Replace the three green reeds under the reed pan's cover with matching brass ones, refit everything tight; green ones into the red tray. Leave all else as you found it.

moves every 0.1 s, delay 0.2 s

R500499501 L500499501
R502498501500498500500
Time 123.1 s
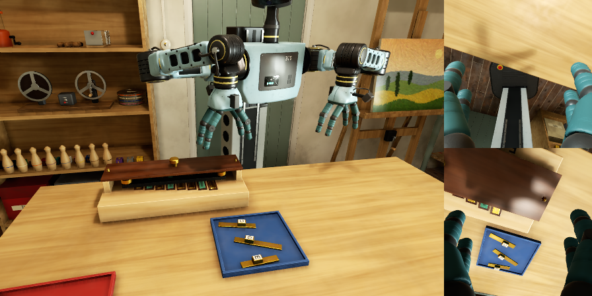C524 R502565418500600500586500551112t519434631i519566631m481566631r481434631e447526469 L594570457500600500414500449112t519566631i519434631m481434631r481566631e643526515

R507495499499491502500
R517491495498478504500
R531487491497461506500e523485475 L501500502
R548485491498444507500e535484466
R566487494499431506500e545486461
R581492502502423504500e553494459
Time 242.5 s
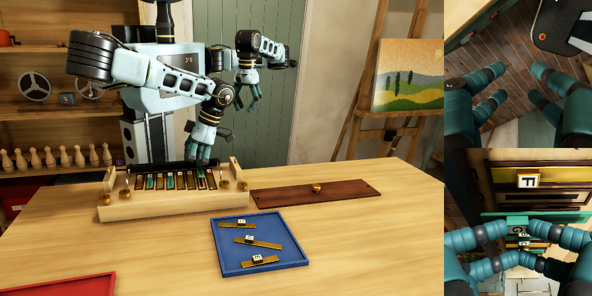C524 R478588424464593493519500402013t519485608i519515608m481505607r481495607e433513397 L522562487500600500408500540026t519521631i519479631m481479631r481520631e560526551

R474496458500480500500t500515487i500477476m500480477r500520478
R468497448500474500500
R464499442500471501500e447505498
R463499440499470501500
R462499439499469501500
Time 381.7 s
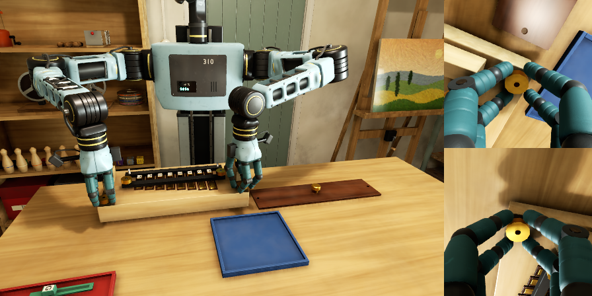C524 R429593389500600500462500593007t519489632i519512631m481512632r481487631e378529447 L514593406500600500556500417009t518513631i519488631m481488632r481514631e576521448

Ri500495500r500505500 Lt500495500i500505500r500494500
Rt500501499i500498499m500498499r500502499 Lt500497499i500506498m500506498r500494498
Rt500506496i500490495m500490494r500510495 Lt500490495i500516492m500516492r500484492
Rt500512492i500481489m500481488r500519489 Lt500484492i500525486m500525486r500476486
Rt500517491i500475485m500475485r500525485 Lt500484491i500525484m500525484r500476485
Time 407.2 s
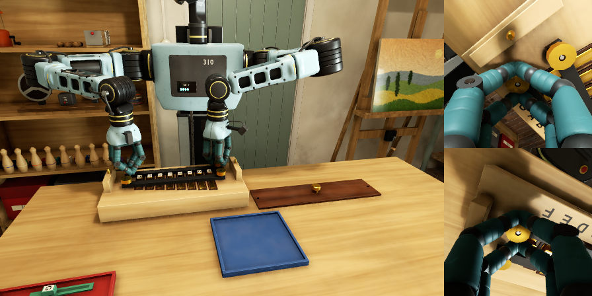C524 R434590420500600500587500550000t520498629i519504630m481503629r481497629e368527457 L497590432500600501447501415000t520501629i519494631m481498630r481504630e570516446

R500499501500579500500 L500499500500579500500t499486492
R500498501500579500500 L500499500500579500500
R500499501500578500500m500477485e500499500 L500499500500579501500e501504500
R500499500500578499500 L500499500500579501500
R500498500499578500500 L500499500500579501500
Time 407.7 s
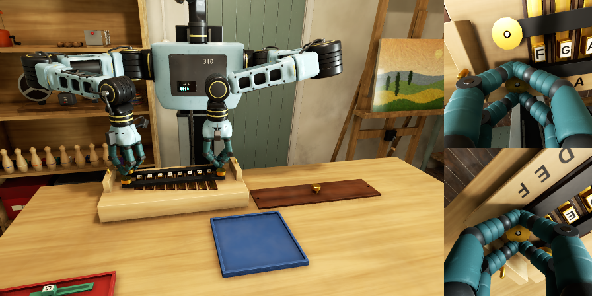C524 R434590420500600500583500444000t520498629i519504630m481503629r481497629e368528457 L497590432500600500400500510000t520500628i519493632m481498630r481504631e570517445

R500498501499579500500e501498500 L500499500500578500500
R500498501500579500500 L500499500500578500500e501501500
R500499501500579499500 L500499500500579501500
R500498500500579499500 L500499500500579501500
R500499500500579500500 L499500500500579501500i500531480
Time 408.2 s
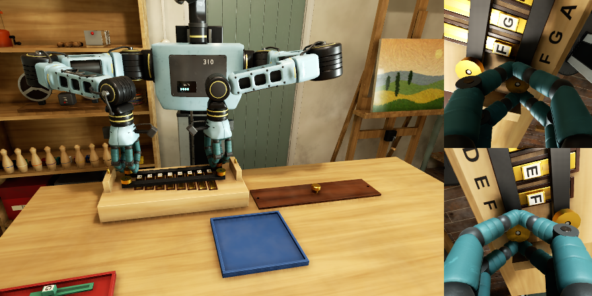C524 R434590420500600500486500401000t520498629i519504630m481503629r481497629e368528457 L497590432500600500465500594000t520499628i519492632m481499629r481506631e571519445

R501499501500579500500e501500499 L499500501500579500500m500519487r500469480e499502499
R501500502500579500500 L499501501500579500500r500467479
R502500501500579500500m500473483 L500502501500579500500
R502500501500566500500r500516489 L500503501500566501500
R503500501500542500500m500469481r500514491 L501502502500542500500
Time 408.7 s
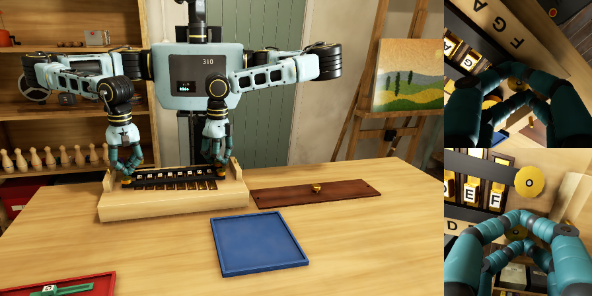C524 R434590420500600500405500469000t520498628i519505630m481509632r481503625e368528457 L497589432500600500568500573000t520498627i519492632m481504626r481509632e571520445

L501502502500520500500t499490494r500468480
hold
hold
hold
R502501500500498500500t499512493 L501502501501498500500i500532480m500516489r500467479
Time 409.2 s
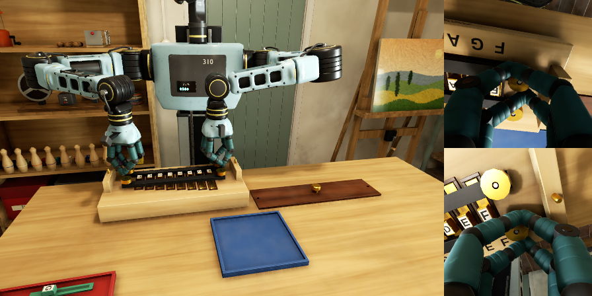C524 R434589420500600500401500516000t519499628i519507631m481510632r481503625e368529457 L497589432500600499594500533000t520497627i519490633m481504626r481511633e571521445

R502500500500492500500t499503498i500483489m500479488r500505497 L501501502501493500500t499499498i500522486m500507495r500477486
R501500500500472500500t499488503i500502497m500498496r500487504e501497499 L501501502500475500500t499515503i500502495m500487503r500497495e500497500
R501500500499451500500t499477504i500515500m500512499r500474506 L501501502500456500500t499525505i500487498m500474505r500512498
R502500500499434500500t500476504i500517500m500514499r500472506 L502501501500441500500t499524505i500485500m500473506r500514499
R503501501500427501500t499477503i500514501r500472505 L502501501500435501500t500517503i500487501m500480503r500514500
R501500501500425501500t500492500r500485502e501498499 L501500501500433500500t500507500i500493500m500491501e499496500
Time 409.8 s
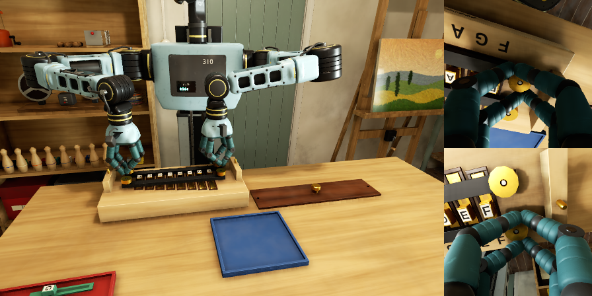C524 R434589420500600500400500493001t519494628i519511630m481512631r481497626e368528457 L497589432500600500585500552004t519509629i519489630m481494628r481512631e571520445

R500499502500425500500t500499500r500496501 L500499502500433500500t500502500r500503500
R499499502500424500500r500502500 L500499502500433500500
R500499501500424500500t500502500m500503501 L500499501500433500500r500499500
R500500500500425500500m500501501e501500499 L501500501500433500500
R501500501500425500500 L501500501500433500500
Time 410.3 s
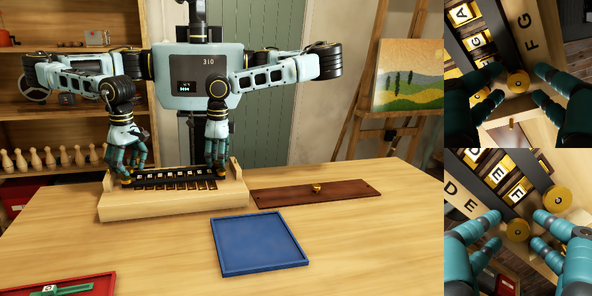C524 R434589420500600500457500410034t519474631i519524631m481524631r481473631e368528457 L497589432500600500509500600033t519525631i519476631m481476631r481525631e571519445

R501500501500425500500r500501500 L501500501500433500500e498496500
R501499501500425500500 L500500501500432500500
R500499501500425500500e500498500 L500499501500432500500
R500499501500425500500 L500499501500433500500
R500499501500425501500 L501499501500433500500
